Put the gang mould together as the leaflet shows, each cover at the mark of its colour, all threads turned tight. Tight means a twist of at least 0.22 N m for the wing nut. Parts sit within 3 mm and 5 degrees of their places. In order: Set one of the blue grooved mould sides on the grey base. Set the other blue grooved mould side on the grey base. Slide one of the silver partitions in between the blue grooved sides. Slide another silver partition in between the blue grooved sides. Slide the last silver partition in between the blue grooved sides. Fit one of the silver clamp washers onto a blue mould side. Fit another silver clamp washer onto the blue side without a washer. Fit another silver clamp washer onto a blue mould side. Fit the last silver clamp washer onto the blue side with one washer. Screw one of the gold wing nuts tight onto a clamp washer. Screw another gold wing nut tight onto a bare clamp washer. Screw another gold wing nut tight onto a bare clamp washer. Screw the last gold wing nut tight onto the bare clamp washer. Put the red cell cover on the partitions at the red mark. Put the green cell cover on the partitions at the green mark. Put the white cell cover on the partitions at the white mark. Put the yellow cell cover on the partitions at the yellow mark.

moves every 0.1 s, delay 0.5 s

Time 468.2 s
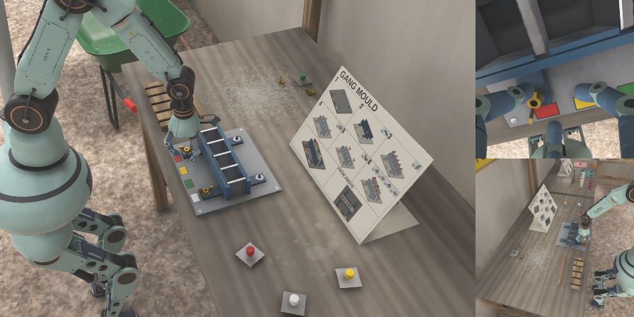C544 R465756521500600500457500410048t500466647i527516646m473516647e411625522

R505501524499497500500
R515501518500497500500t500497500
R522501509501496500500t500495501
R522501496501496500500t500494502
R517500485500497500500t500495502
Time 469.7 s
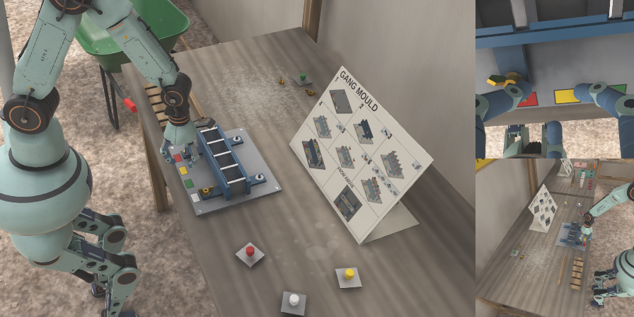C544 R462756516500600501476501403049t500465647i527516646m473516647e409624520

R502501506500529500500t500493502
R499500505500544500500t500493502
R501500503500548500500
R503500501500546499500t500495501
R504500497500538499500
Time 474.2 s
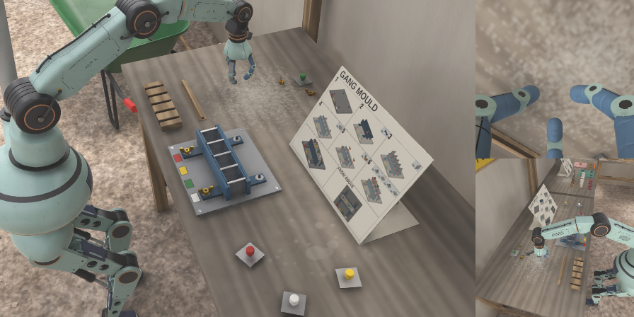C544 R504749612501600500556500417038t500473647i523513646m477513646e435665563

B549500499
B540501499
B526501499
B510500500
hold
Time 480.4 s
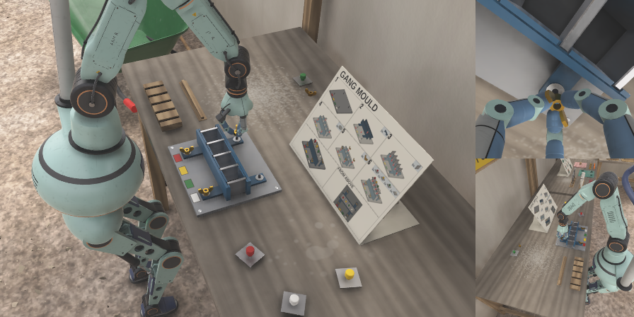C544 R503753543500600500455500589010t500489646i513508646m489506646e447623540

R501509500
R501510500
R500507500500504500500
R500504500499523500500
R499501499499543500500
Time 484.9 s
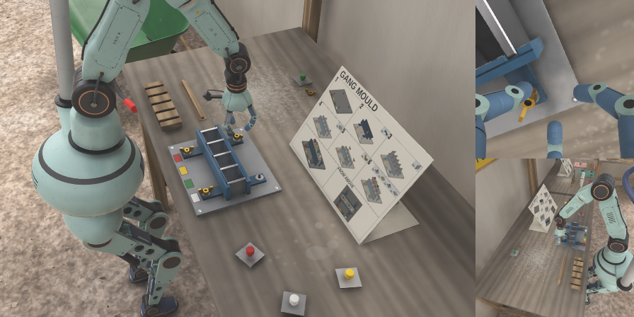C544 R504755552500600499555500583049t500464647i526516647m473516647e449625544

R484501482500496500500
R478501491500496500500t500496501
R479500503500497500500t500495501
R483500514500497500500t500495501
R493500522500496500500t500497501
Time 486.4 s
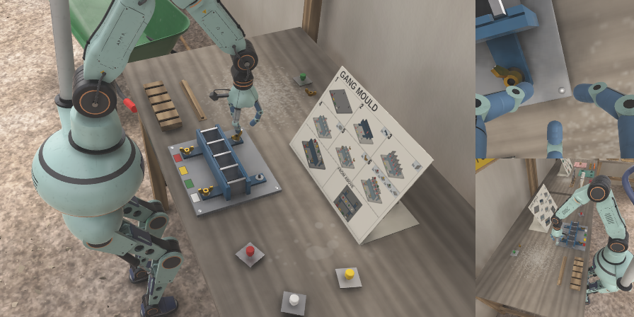C544 R508756555499600500539500592047t500468647i526516647m473516647e453627545

R483500515500497500500t500495502
R493500522500497500500
R504501524500497500500
R514501518500496500500t500503499
R520501509500496500500t500505499
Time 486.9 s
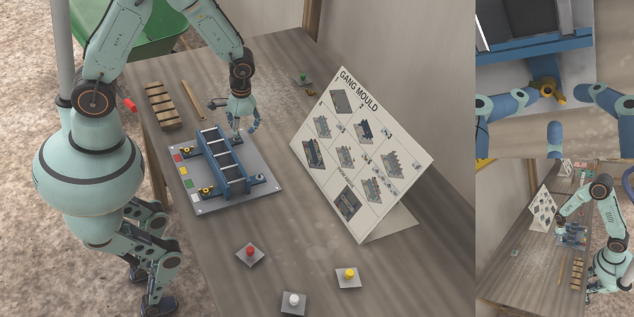C544 R505756546500600500532500595044t500472645i526516647m473516647e450625541

R520500496500497500500t500506499
R515500485500497500500t500505499
R504500478501496500500
R495500478t500499500
R492501485500504500500t500496501
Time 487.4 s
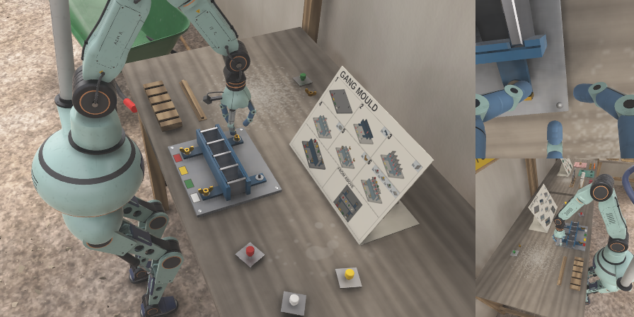C544 R503756555500600500526500597050t500464648i526516647m473516647e450625545

R494501492499512500500t500495501
R498501495499529500500t500494502
R500501495500544500500t500494502
R499501496500548500500t500494502
R497501498500547500500t500494501
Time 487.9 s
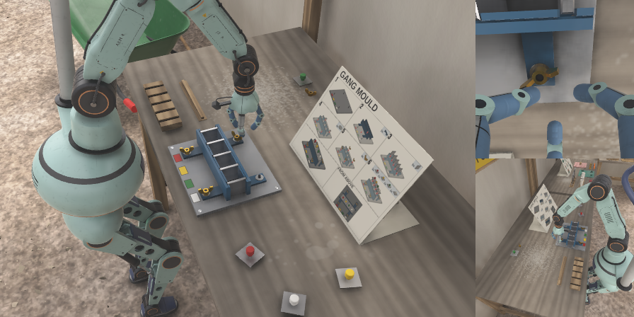C544 R508756548500600500520500598043t500474645i526516647m473516647e452626542

R497500501500546500500t500495501
R497500503500543500500
R496501504500527500500
R496501506500511500500
hold
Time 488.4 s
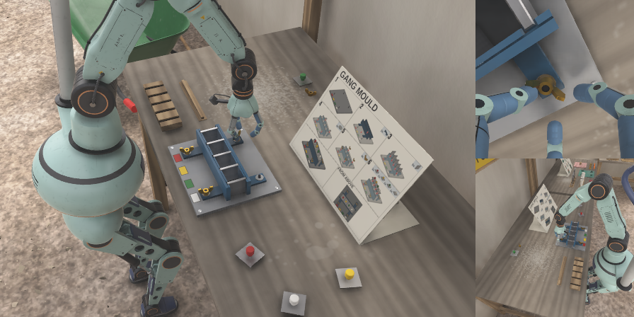C544 R508756545500600500571500571045t500470647i526516647m473516647e452626541

hold
hold
R498500500501506501500
R499498493501508501500
R500489494500506500500
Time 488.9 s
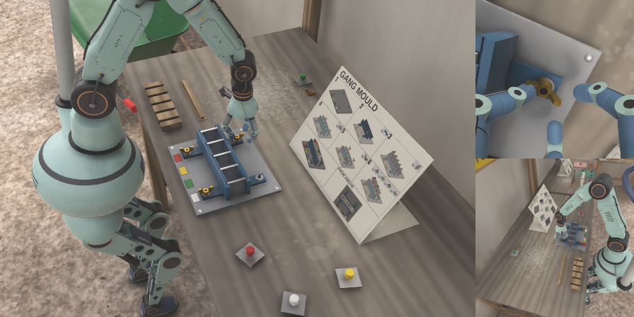C544 R508756543501600500597500522046t500469647i526516647m473516647e452626541

R503480501t500504500i497498500m504498500
R514483516500502500500t500506498i496497498m505497498
R527490530499502499500t500506499i497498500m503498500
R535497540499503499500t500505498i495497498m505497498
R539500546500503499500t500501501i500500501m500500501
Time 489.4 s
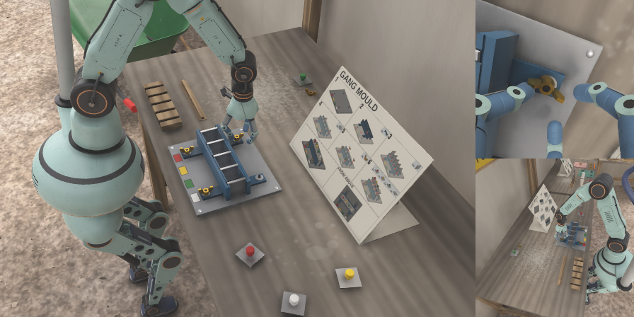C544 R507755542500600500599500517048t500466647i526516647m473516647e452626540

R541502548500503499500t500504499i496497499m505497498
R541503547499503498500t500499501i502501501m499501501
R540503547500503498500m498501501
R540503547500503498500
R541503547500503498500
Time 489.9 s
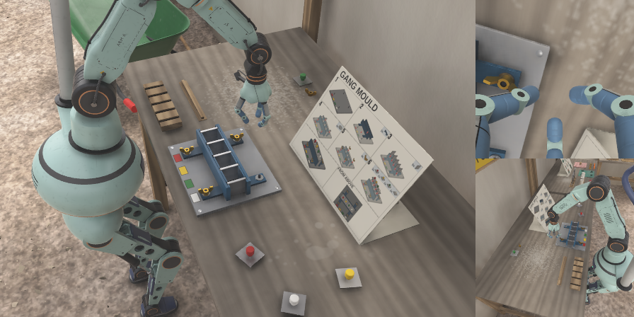C544 R520749555501600499599499512035t500474646i522513645m478513646e453627544

R541503547500503498500
R541503548500503498500
R540502546500503498500
R534502539500503498500
R528502531500502498500
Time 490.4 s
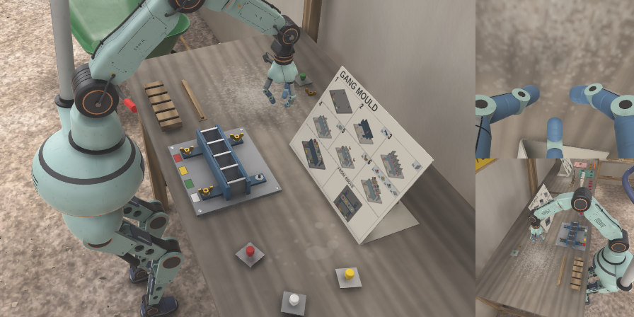C544 R542750581503600497600498507037t500473647i523513646m477513647e468642556

R519505521
R510511511
R505510504
hold
hold
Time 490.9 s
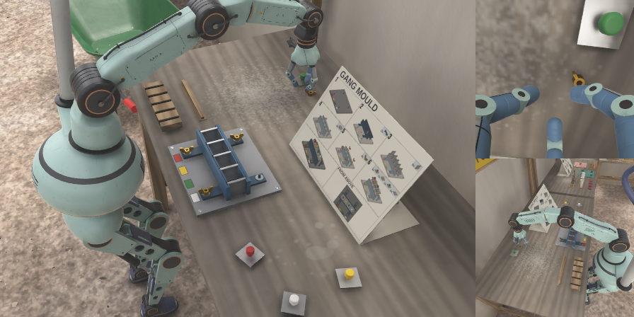C544 R563751605504600496600496501038t500473647i523513646m477513647e482670569

R501500500500501499500
hold
R500500500500500500500
hold
hold
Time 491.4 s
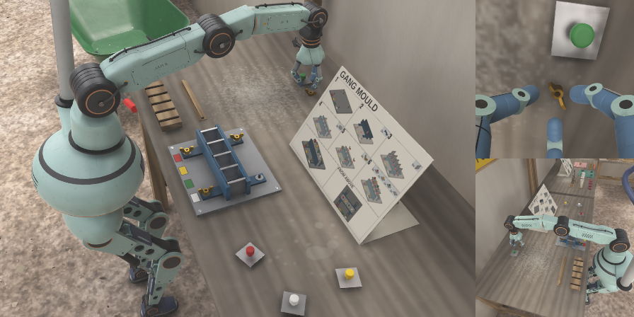C544 R567754609505600496600495501038t500473647i523513646m477513647e486687573

R502506498501500500500
R505516495503501499500t500502500m501499500
R505521495503501499500t500512500i490495501m510494500
R503520498
R501515500501500500500t500506500i494497500m505497500
R501507500t500502499i497498499m502499499
Rt500501500i498498499m502499500
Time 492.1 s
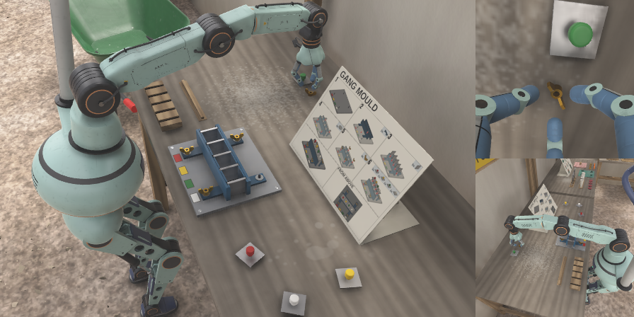C544 R567755609506600497600494500038t500473647i523513646m477513647e486687573

Ri499499500m501499500
Rt500504500i496497500m504498500
Rt500505500i499500500m505497500
Rt500500501
Rt500501500i497498499m503499499
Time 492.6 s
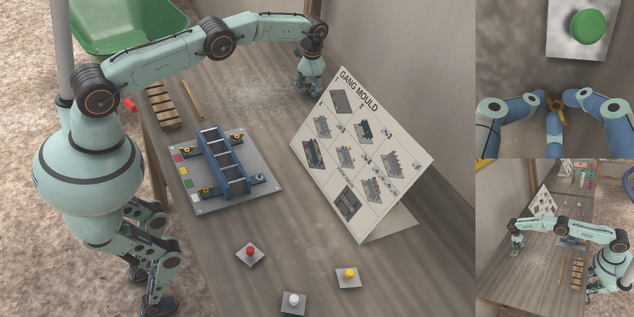C544 R569764608506600500600494499018t500484646i515509647m485509647e487689571

Rt500505497i489494495m508496495
Rt500510494i483490491m514493491
Rt500513493i481489489m517491489
Rt500512494i482490489m516492490
hold
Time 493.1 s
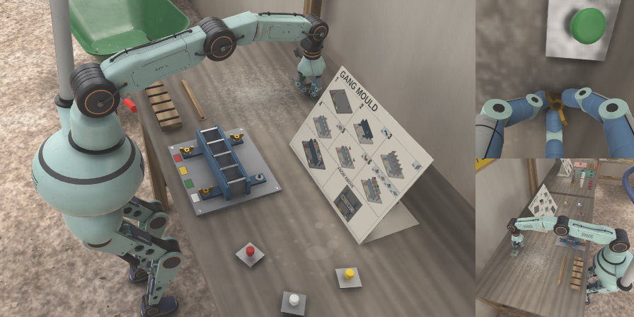C544 R569764608506600500600494499014t500486647i515509647m488507648e487689571

R500502500
hold
R500503500
hold
hold
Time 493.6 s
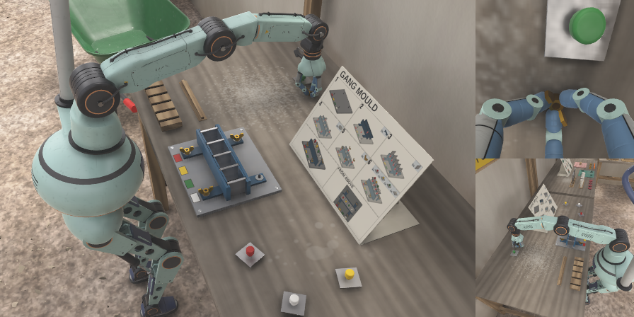C544 R569764608507600500600493499010t500488646i513507647m489505646e487689571

R499494499500499500500
R496485495499497500500
R488485485499491500500
R479491473499484501500
R470493462499477501500
R463494456499472502500m517494490
R459494450499469502500
R459495449499469502500
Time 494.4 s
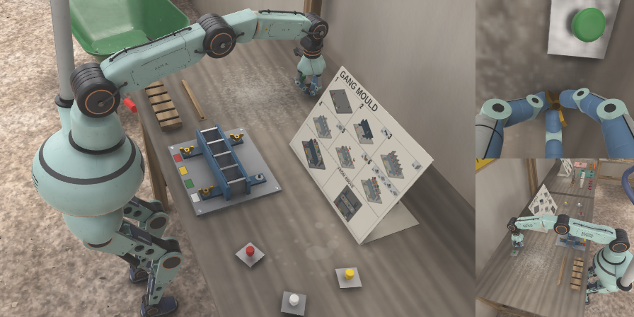C544 R568761607507600500600493501010t500488646i513507647m489505646e486684571

R462495449499469502500
R465495447499469502500
R468495443499468502500
R471495442499468503500
R475495442499468502500
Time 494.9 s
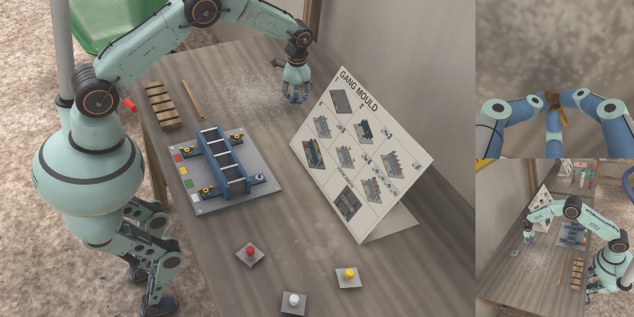C544 R551757586506600501589494545010t500488646i513507647m489506646e476653559

R479495441499468502500
R482495439499467502500
R486495437500468501500
R488495438500469501500
R489494439500469501500
